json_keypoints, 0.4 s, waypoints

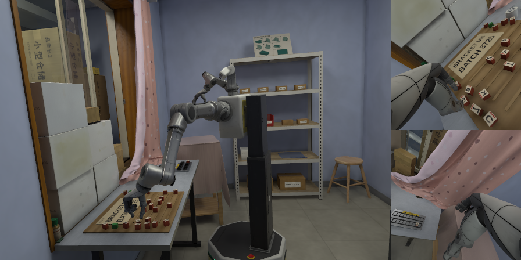R 407 -239 484, 0 0 -100, 100 0 0, 104, tips 9 -10 133, 25 112 135, 7 113 135, -11 113 131. L 254 868 75, 0 -1 -100, -100 -3 0, 16, tips 15 -28 134, 16 -74 135, 7 -47 80, -11 -43 71. Base. Camera -474 1725 598, 43 -89 -14, -90 -42 -7
{"right": {"points": [406.9, -238.7, 603.9, 344.9, -238.9, 484.0, 468.6, -238.8, 483.7], "thumb": [8.8, -10.0, 133.1], "index": [24.9, 112.3, 134.9], "middle": [6.5, 112.7, 135.3], "ring": [-11.4, 113.1, 131.3]}, "left": {"points": [254.3, 869.2, 195.3, 236.1, 867.6, 75.4, 272.2, 868.7, 75.3], "thumb": [14.8, -27.9, 134.0], "index": [16.3, -73.7, 135.5], "middle": [7.1, -46.8, 79.8], "ring": [-10.7, -43.4, 70.8]}, "base": [0.0, 0.0, 0.000]}

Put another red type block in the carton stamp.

{"right": {"points": [406.9, -239.3, 603.8, 344.8, -239.3, 483.9, 468.5, -239.3, 483.6], "thumb": [8.8, -9.9, 133.1]}, "left": {"points": [254.0, 877.6, 179.8, 235.5, 876.4, 59.8, 271.5, 878.4, 59.7], "thumb": [15.0, -27.9, 134.0], "index": [16.1, -73.5, 135.5], "middle": [7.0, -46.9, 80.1], "ring": [-10.7, -43.5, 70.9]}, "base": [0.1, 0.0, 0.000]}
